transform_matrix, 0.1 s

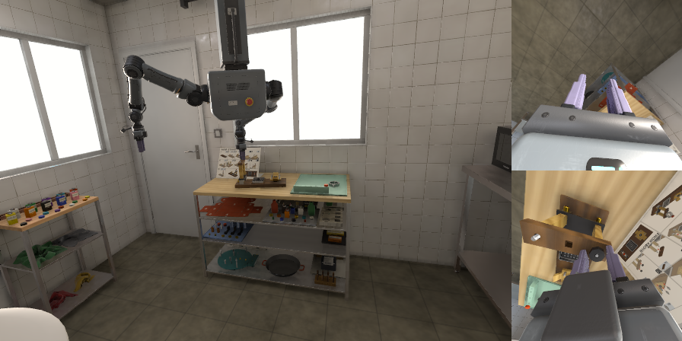R 488 -79 223, 0 0 -100, 99 15 0, 35. L 169 619 416, 0 0 -100, 100 0 0, 40. Base. Camera -1606 239 655, 95 -19 -25, -21 -97 -7
right matrix: -0.154 0.988 -0.003 0.488 0.988 0.154 0.002 -0.079 0.002 -0.003 -1.000 0.223; gripper: 0.035
left matrix: 0.001 1.000 0.000 0.169 1.000 -0.001 0.001 0.619 0.001 0.000 -1.000 0.416; gripper: 0.040
base: 0.000 0.000 0.000

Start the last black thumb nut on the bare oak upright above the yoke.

right matrix: -0.154 0.988 -0.003 0.488 0.988 0.154 0.002 -0.079 0.002 -0.003 -1.000 0.233
